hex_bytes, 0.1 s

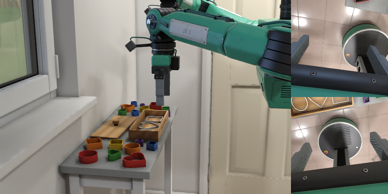R 97 155 1537, 0 100 0, 19 0 98, 110. L 48 243 1045, 0 100 0, 19 0 98, 110. Base. Camera 484, 0 23 97, 100 1 0

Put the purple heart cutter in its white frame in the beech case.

8368527FB8008008005D18358528017FA7FB7AB5D1800800800
